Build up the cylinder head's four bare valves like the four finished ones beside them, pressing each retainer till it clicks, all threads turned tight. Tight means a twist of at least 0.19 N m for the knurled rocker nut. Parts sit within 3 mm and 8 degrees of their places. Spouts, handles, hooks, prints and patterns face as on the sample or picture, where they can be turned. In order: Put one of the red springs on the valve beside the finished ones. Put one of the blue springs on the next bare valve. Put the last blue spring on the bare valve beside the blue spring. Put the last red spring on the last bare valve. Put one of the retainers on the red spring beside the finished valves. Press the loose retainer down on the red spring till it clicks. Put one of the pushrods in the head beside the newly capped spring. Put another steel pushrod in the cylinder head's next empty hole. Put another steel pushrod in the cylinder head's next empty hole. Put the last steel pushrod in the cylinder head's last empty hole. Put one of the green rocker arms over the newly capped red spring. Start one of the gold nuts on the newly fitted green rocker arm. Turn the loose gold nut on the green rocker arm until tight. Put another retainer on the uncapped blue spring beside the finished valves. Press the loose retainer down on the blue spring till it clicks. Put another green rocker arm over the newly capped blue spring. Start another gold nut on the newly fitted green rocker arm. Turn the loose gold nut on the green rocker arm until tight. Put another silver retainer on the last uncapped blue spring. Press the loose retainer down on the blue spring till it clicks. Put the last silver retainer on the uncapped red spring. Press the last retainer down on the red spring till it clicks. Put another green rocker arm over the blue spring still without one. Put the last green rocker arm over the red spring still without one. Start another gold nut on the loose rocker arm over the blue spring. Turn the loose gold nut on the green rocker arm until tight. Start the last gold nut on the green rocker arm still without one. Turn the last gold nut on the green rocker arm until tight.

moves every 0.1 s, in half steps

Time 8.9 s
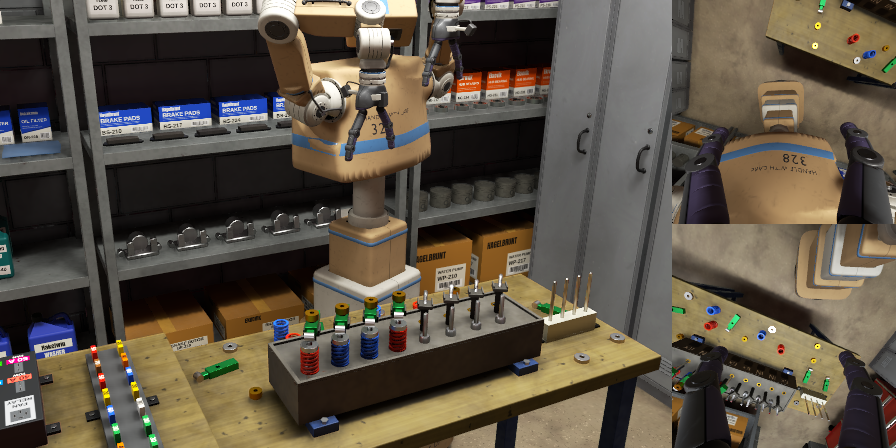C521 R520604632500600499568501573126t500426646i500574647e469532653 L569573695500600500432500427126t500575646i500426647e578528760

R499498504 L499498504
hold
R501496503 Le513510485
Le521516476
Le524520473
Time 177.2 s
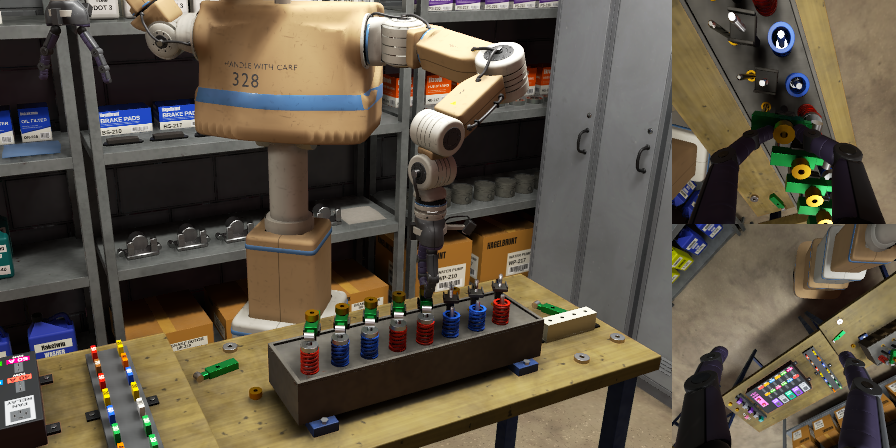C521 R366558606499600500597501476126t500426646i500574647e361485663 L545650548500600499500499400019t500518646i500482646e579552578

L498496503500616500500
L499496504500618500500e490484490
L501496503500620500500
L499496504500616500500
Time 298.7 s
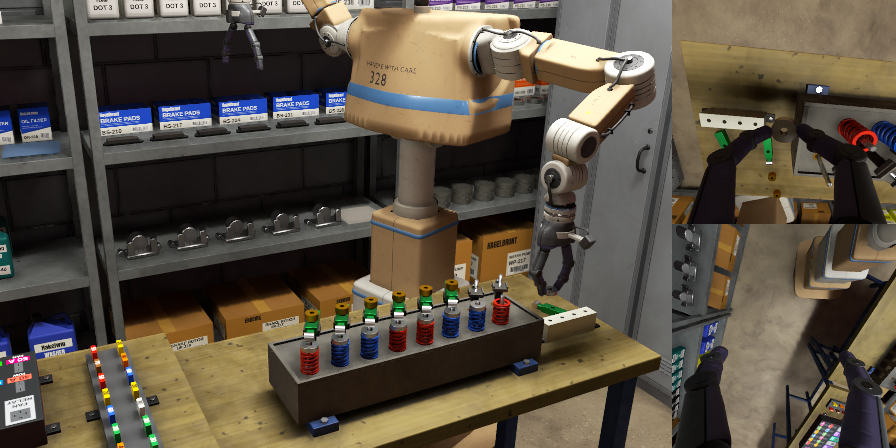C521 R438565711499600501571501430126t500426646i500574647e463493762 L608657565500600500416500445027t500523646i500479646e647558593

L411458470501502498500
L416468474500502500500e437510464
L427476479e439504468
L439484482500502500500
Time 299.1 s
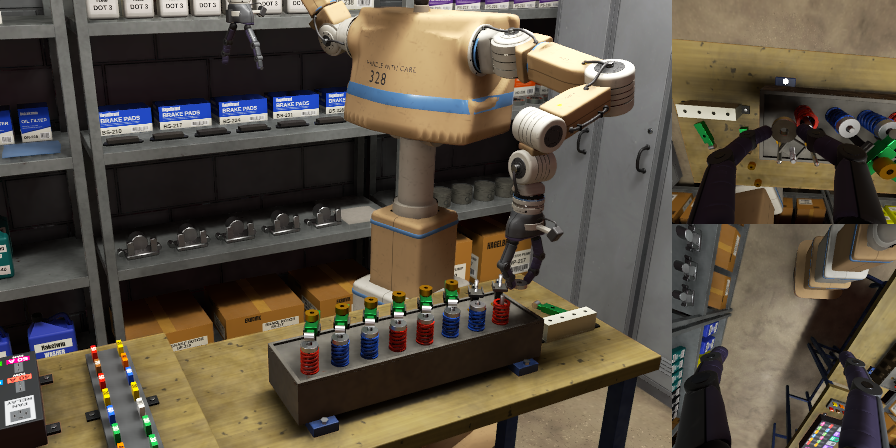C521 R438566711499600501571501430126t500426646i500574647e462492762 L591651559500600500416500446027t500523646i500479646e634560586

L451494486
L467506492
L477514494
L491510499
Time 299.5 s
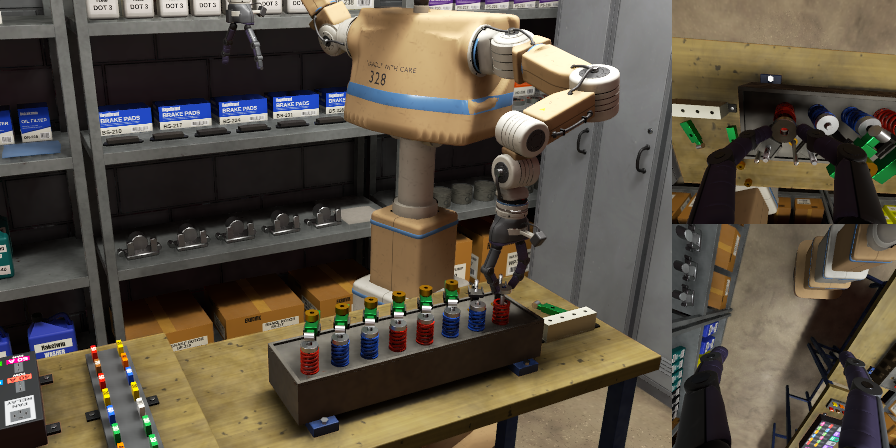C521 R438565711499600501571501430126t500426646i500574647e463492762 L585653557500600500415500447027t500523646i500479646e626562583

hold
hold
hold
L501502503
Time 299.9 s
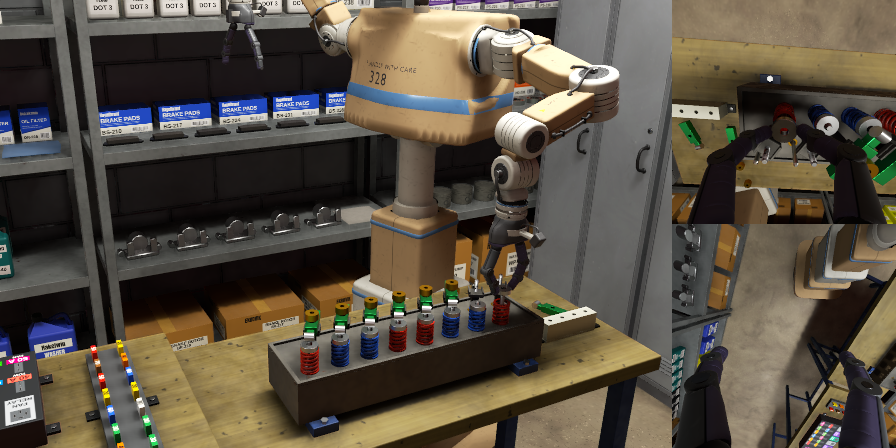C521 R438565711499600500571501430126t500426646i500574647e463492762 L585654557500600500415500447027t500523646i500479646e626563583

L501506503
L499512504
L501516503
L501514503
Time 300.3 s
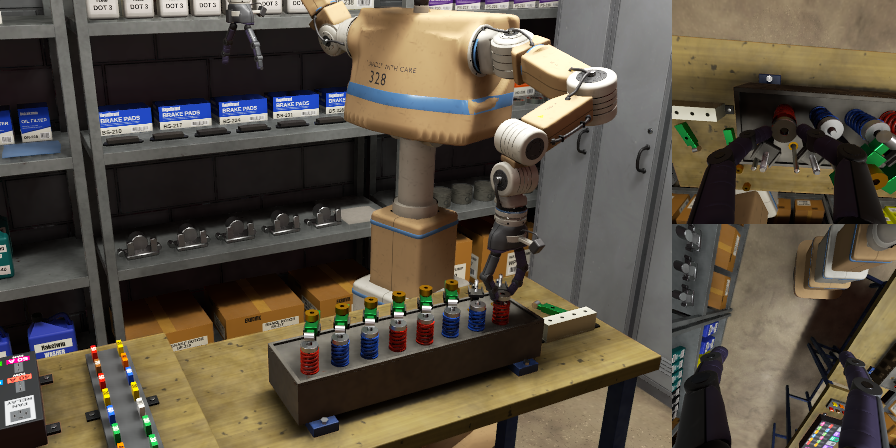C521 R438565711499600501571501430126t500426646i500574647e463492762 L585657557500600500415500447027t500523646i500479646e625564583

L501512503
hold
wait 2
L501498503t500497499i500504499
Lt500500501i500501500
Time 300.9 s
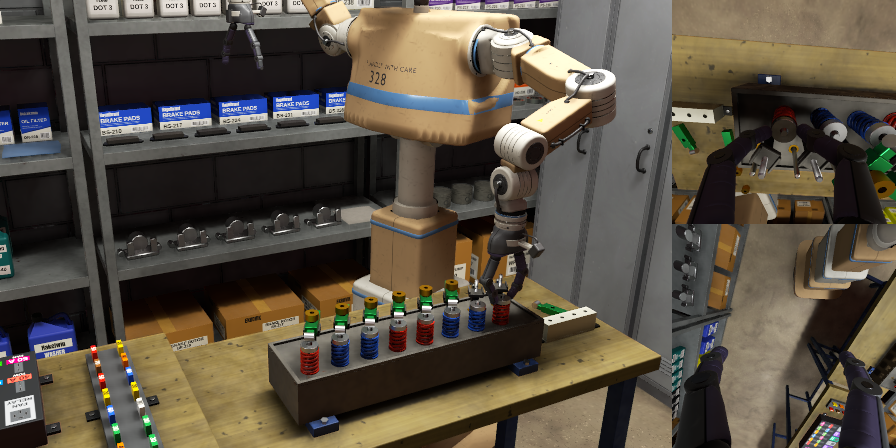C521 R438565711499600500571501430126t500426646i500574647e463492762 L585659557500600500415500447028t500523646i500478646e625565583

Lt500502500i500498500
Lt500504500i500496500
hold
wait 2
Li500499500
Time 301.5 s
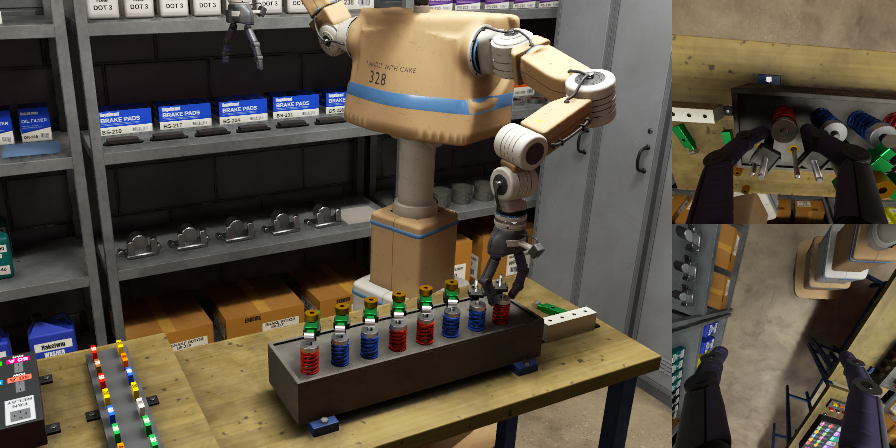C521 R438565711499600501571501430126t500426646i500574647e463492762 L585659557500600500415500447037t500527646i500474646e625565583

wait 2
L501494503
L501490503
L501486503
L501482503
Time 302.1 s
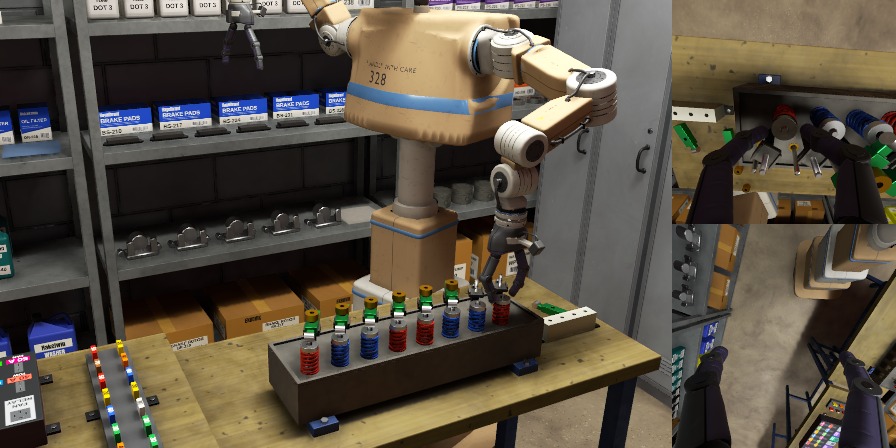C521 R438565711499600501571501430126t500426646i500574647e463492762 L585657557500600500415500447037t500527646i500474647e625564583

L499482502
hold
hold
hold
Lt500488500i500512500
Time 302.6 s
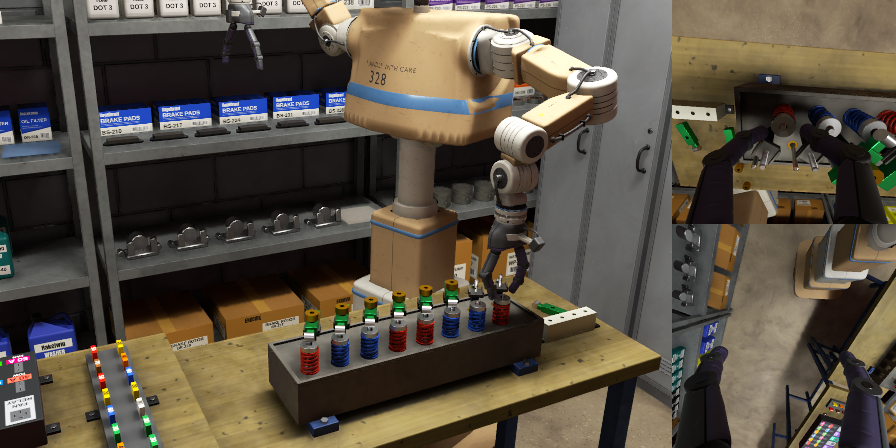C521 R438565711499600501571501430126t500426646i500574647e463492762 L584656557500600500415500447037t500527646i500474647e625564583

Lt500487500
Lt500492500i500508500
Lt500496498i500506498
Lt500498500i500503500
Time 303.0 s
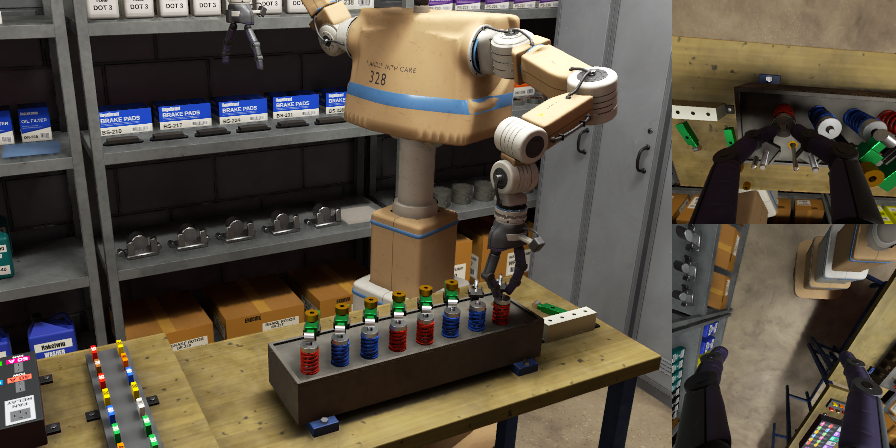C521 R438565711499600501571501430126t500426646i500574647e463492762 L584656557500600500415500447014t500515646i500485646e625564583

Lt500496499i500504499
Lt500495499i500506498
Lt500501500i500499500
L501500503t500502501i500498501
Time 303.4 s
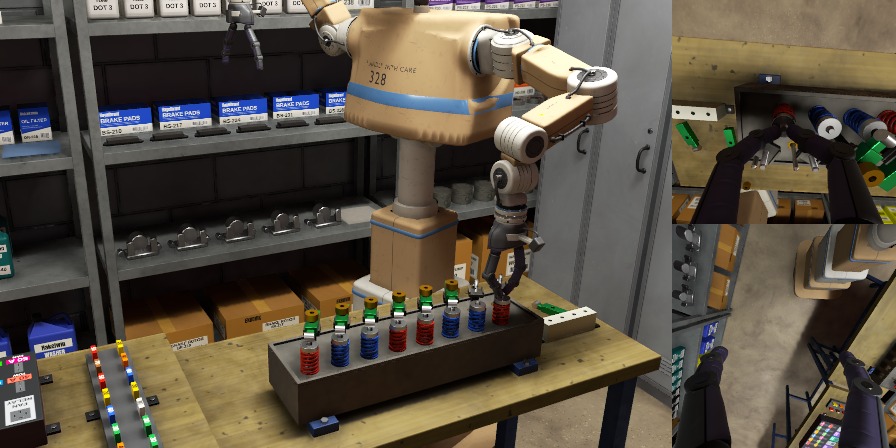C521 R438565711499600501571501430126t500426646i500574647e463492762 L584656557500600500415500447005t500511645i500489645e625564583

L502506504
L502512504
L501514503
L501520503i500500501
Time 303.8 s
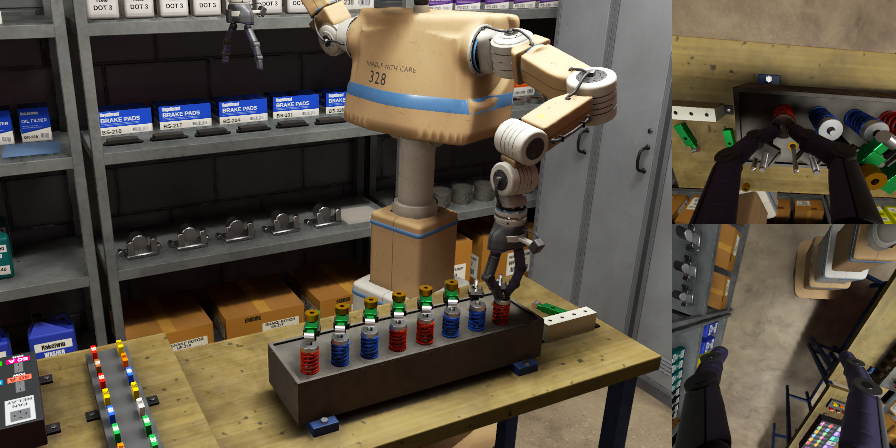C521 R438565711499600500571501430126t500426646i500574647e462492762 L584657557500600500415500447010t500513645i500486646e625564583

L503524502i500500501
L503524502t500497499i500505499
L502524504t500496499i500507498
hold
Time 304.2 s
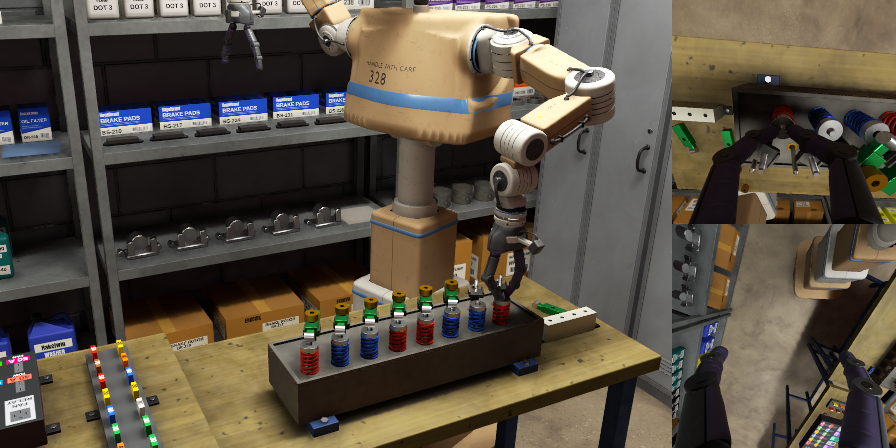C521 R438566712500600500571500430126t500426646i500574647e462492762 L584657557499600499415499447009t500512644i500486645e625564583

hold
L507522505501502498500
hold
hold
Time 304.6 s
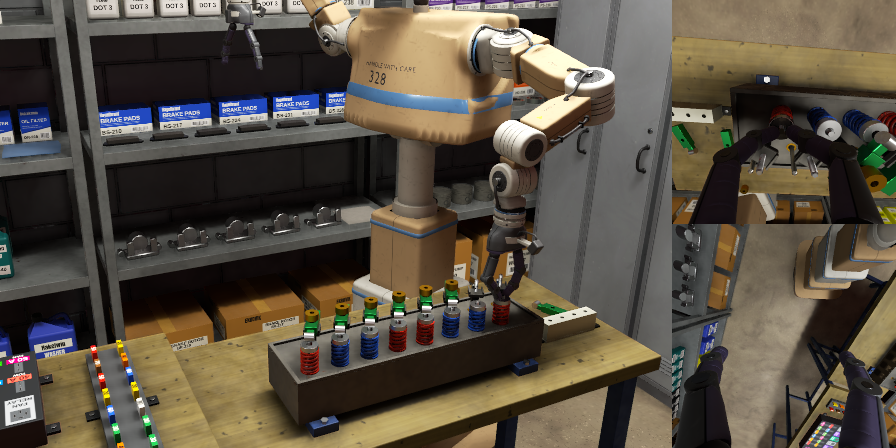C521 R438566712500600500571500430126t500426646i500574647e462492762 L584657557499600499415499447007t500511644i500487644e625565583

L507504505t500499501i500504500
L508488506t500505501i500498501
L520476514501498498500t500511502i500490502
L533468523500496500500t500513501i500487502
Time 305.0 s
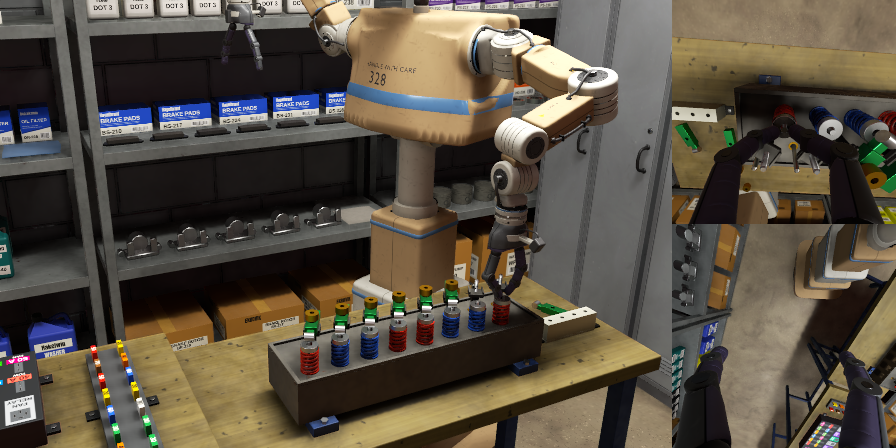C521 R438566710500600501571501430126t500426646i500574647e463492762 L586655557500600500415500447014t500516645i500486645e627563583

L558474543500494500500
L577486558500492500500
L584498568500490500500
L581510573502490501500
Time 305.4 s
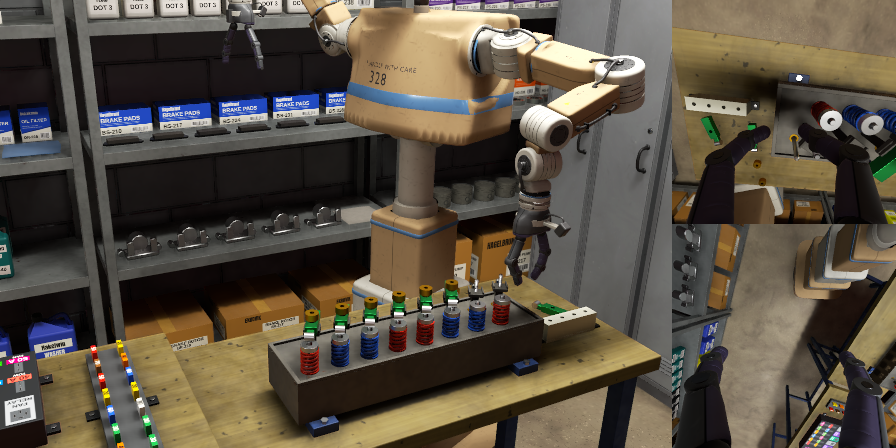C521 R438565711499600500571501430126t500426646i500574647e463492762 L600653568500600499419499442032t500525646i500476646e642559590

L578518578502490501500
L573524582500490500500
L565530586500490500500
L558538589502490501500
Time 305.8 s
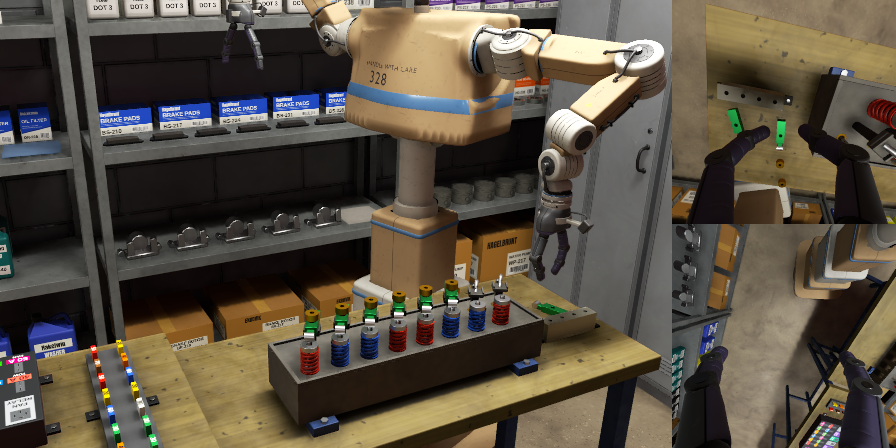C521 R438565711500600501571501430126t500426646i500574647e462492762 L616658585500600499423500436032t500525646i500476646e654553600

L554546588502490501500
L546550585500492500500
L539556581500492500500
L529560571500494500500
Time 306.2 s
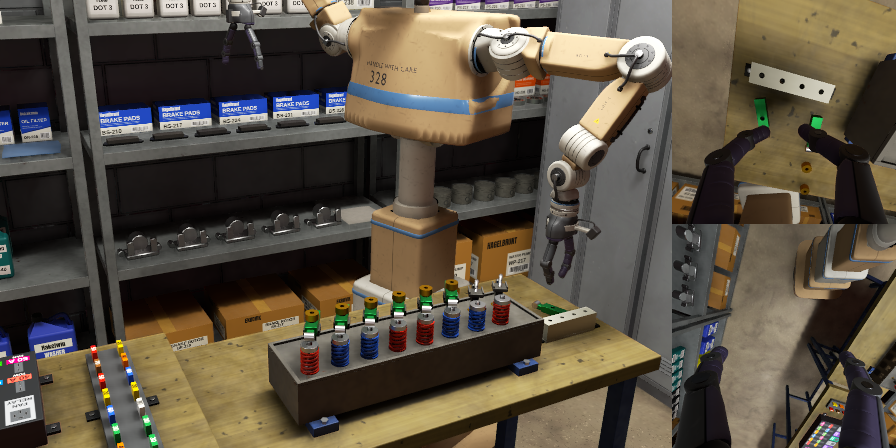C521 R438565711499600500571501430126t500426646i500574647e462492762 L626670603500600500428500431032t500525646i500476646e656552602

L522568559500494500500
L517572546
L510562528499498502500
L503548514
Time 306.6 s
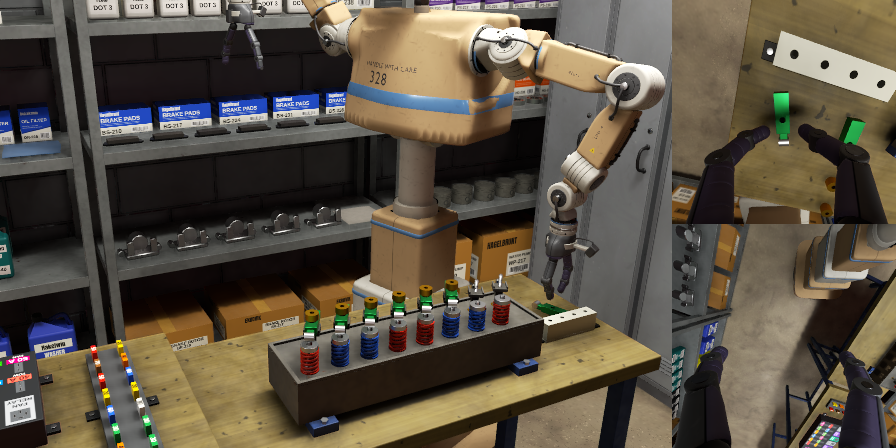C521 R438565711500600501571501430126t500426646i500574647e462492762 L630685612501600500430500429032t500525646i500476646e651563598

L500526507
hold
L499498502
hold
hold
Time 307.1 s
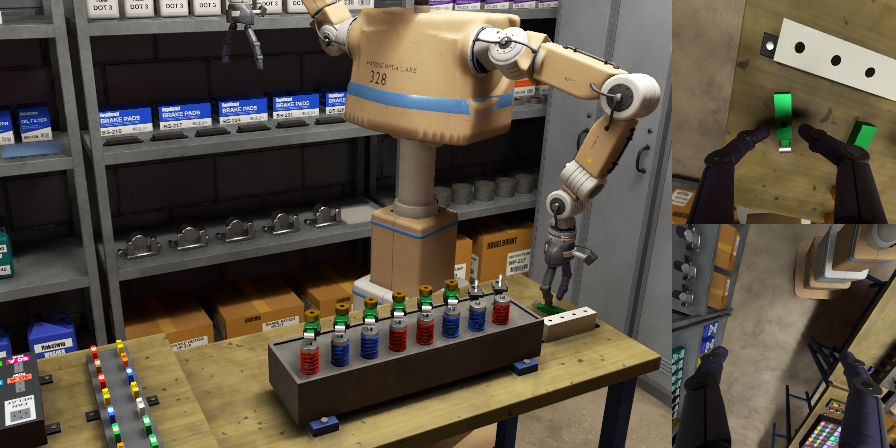C521 R438565711499600500571501430126t500426646i500574647e462492762 L630688613500600500430500429032t500525646i500476646e649567597

hold
hold
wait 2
L509492494
L517488485500498500500
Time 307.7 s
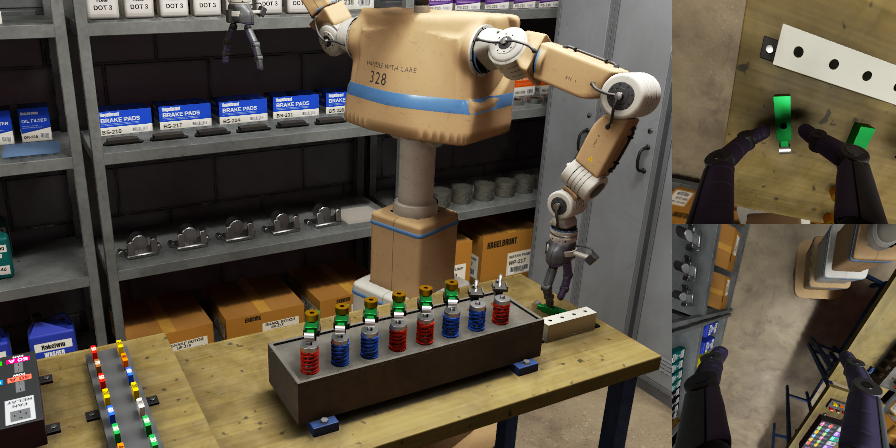C521 R438565711499600501571501430126t500426646i500574647e462492762 L631688612500600500430500429032t500525646i500476646e650566597

L517496485
L513506492
L508504496
hold
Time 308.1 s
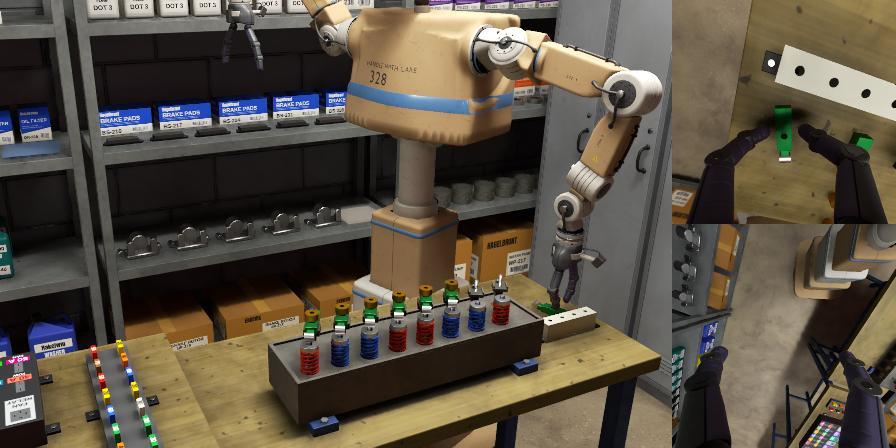C521 R438565711499600501571501430126t500426646i500574647e462492762 L633688609500600500430500428032t500525646i500476646e650565598

hold
hold
L492492512
L484488520
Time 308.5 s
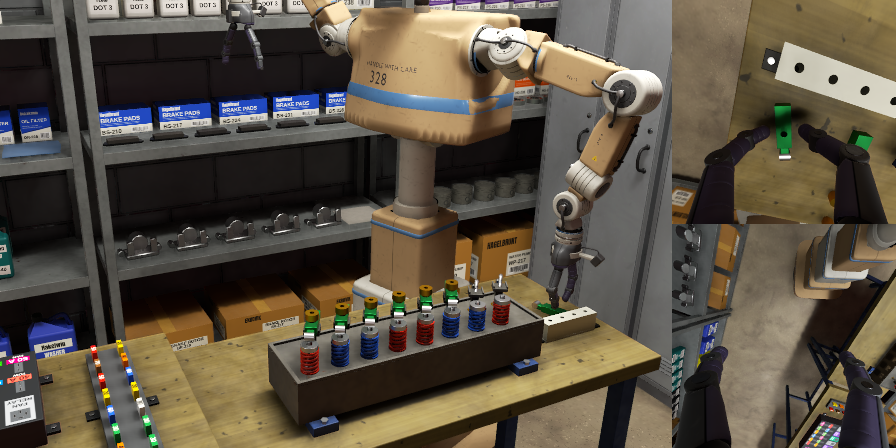C521 R438565711499600501571501430126t500426646i500574647e462492762 L632687611500600500430500428032t500525646i500476646e650565598

L484494520
L487504515
L493506510
hold
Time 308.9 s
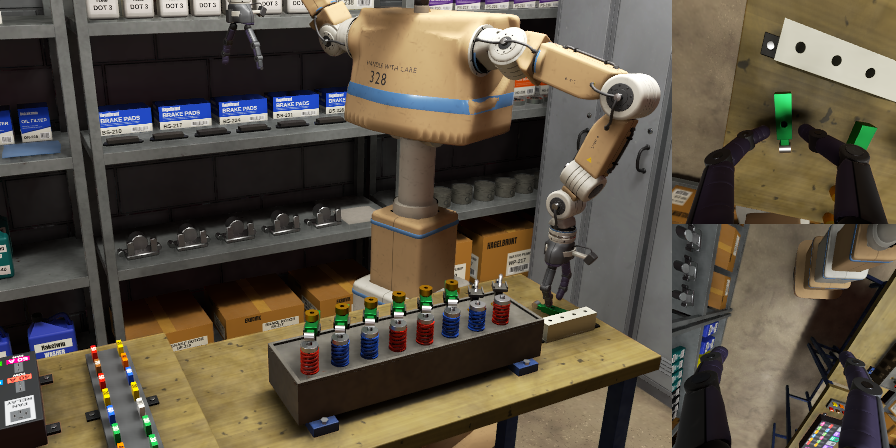C521 R438565711499600500571501430126t500426646i500574647e462492762 L630688613500600500430500428032t500525646i500476646e649567597

hold
hold
L499510502
L499522502
L501526503e480524491
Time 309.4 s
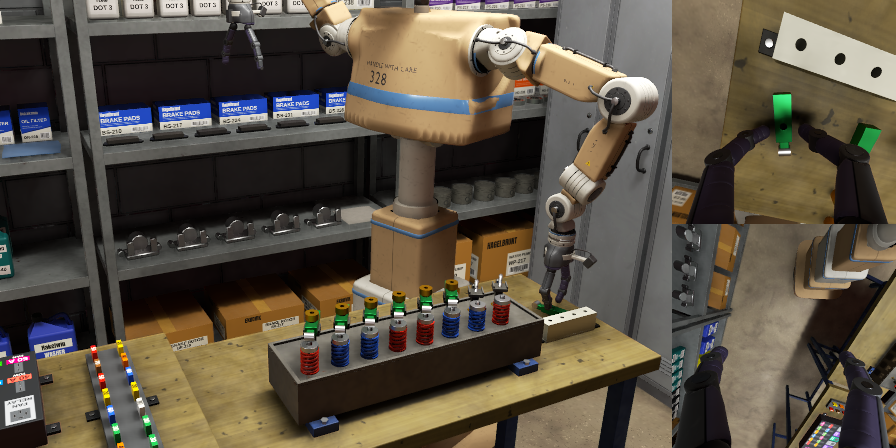C521 R438565711499600500571501430126t500426646i500574647e462492762 L630691613500600500430500428032t500525646i500476646e648569597

L502520504
L499510502
hold
hold
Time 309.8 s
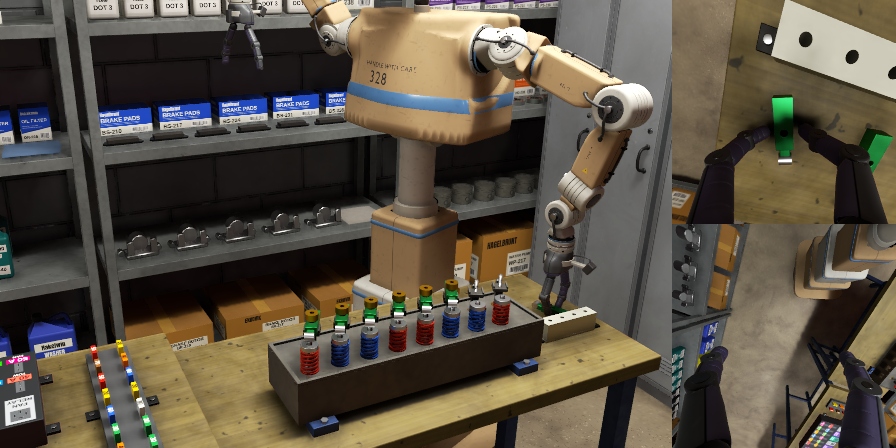C521 R438565711499600501571501430126t500426646i500574647e462492762 L630694613500600500430500428032t500525646i500476646e646572596

hold
Lt500496500i500505500
hold
Lt500496500i500505500
Lt500496500i500505500
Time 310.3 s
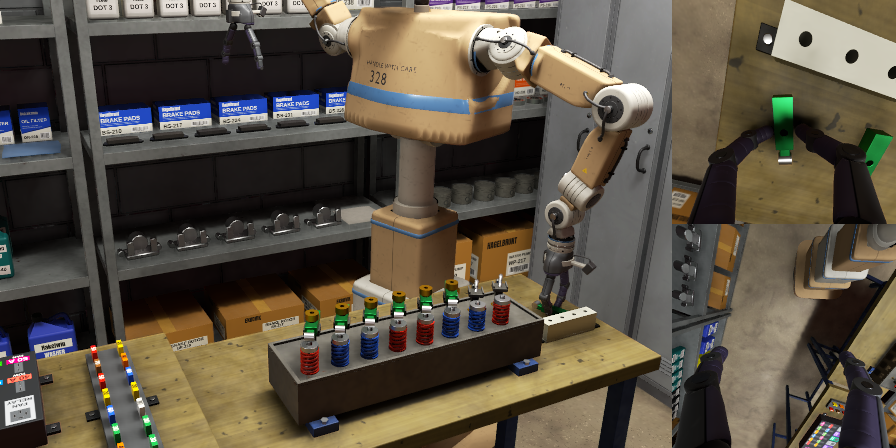C521 R438565711499600500571501430126t500426646i500574647e462492762 L630694613500600500430500428024t500521646i500480646e646572596

Lt500496500i500505500
Lt500496500i500505500
Lt500497499i500506498
Lt500489495i500517492
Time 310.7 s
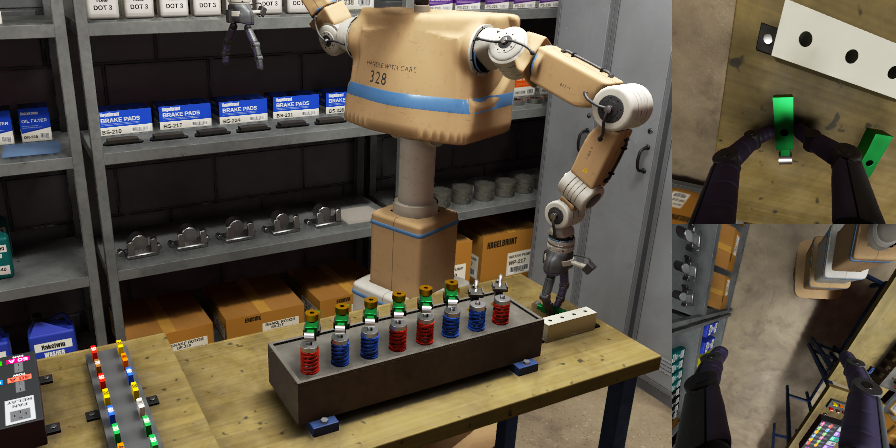C521 R438565711499600501571501430126t500426646i500574647e462492762 L630694613500600500430500428018t500518646i500483647e646572596

Lt500481492i500528486
Lt500480490i500529484
L499484502t500479491i500530485
L499460502500498500500
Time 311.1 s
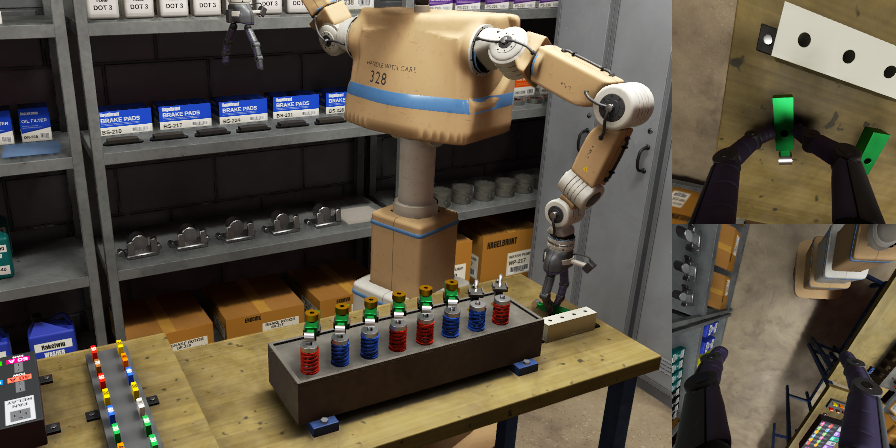C521 R438565711499600501571501430126t500426646i500574647e462492762 L629692613500600500430500428016t500517645i500484646e646571596

L493434495500492500500
L483412486500480500500
L471404475500468500500
L461410468500458500500
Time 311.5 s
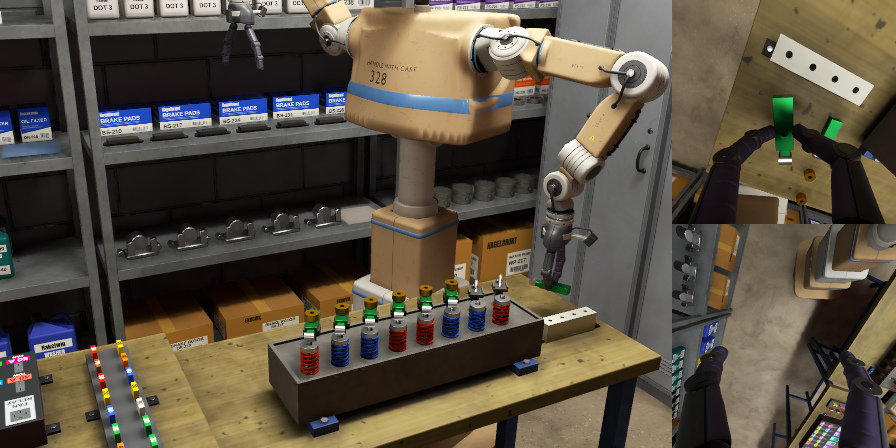C521 R438565711499600501571501430126t500426646i500574647e462492762 L625674609500600500444500417016t500516645i500484646e654558600

L454418461500448500500
L450426456500442500500
L447434454500440500500
L445440453500436500500
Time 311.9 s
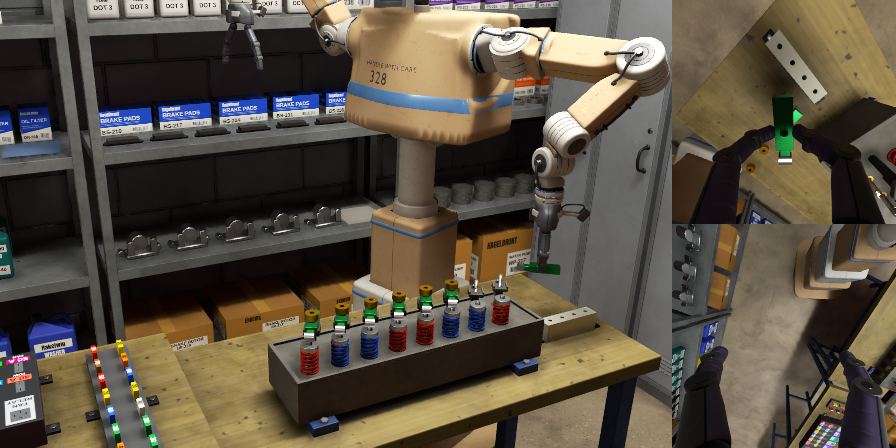C521 R438565711499600501571501430126t500426646i500574647e462492762 L614659599500600500483500401016t500516645i500484646e656553601

L443446449500432500500
L440452449500434500500
L439456448500432500500
L440462449501432498500
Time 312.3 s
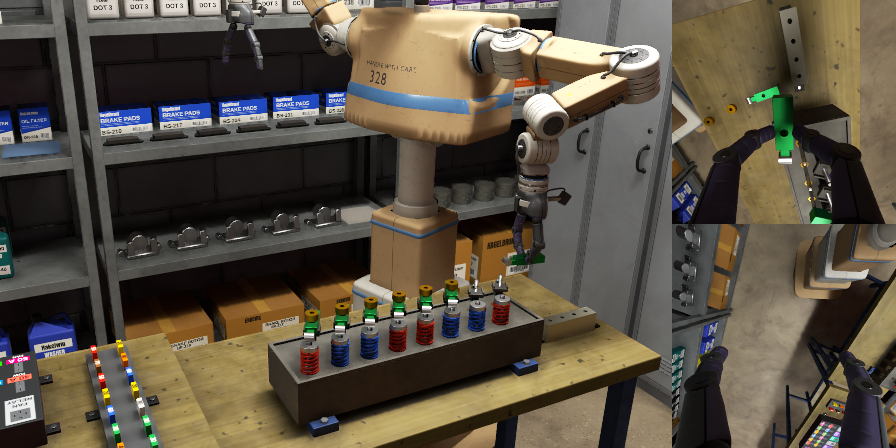C521 R438565711499600501571501430126t500426646i500574647e462492762 L601650588500600500532500405016t500516645i500484646e649555595

L440466449501432498500
L437468447500430500500
L439472448499430502500e440506464
L437476447500428500500e433500463
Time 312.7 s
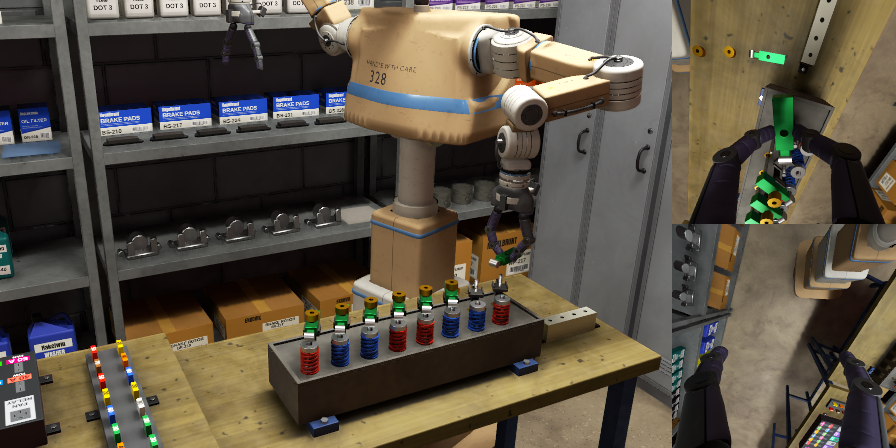C521 R438565711499600501571501430126t500426646i500574647e462492762 L588644576500600501575501434016t500516645i500484646e638558588

L439482448498430499500e433490466
L439488451498432499500e433482471
L447492454497438501500e433484473
L456500462497448501500e442484479
